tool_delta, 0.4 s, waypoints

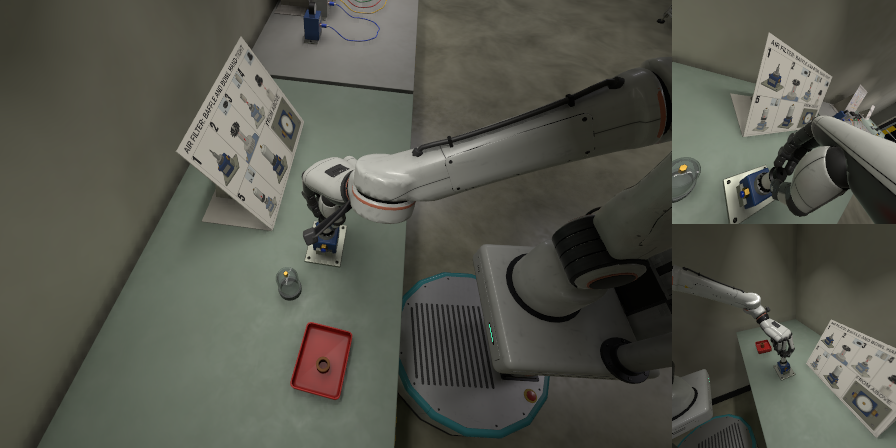R -11 589 387, 3 100 7, -53 -4 85, 18, tips 23 48 175, 34 88 177, 8 87 177, -14 61 80, -31 59 72. Base. Camera 722, 1 85 53, 100 -1 0

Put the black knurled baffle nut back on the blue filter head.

R503501501507499595485t500507498i499498499m500495498r500500500l501500501 B500500500
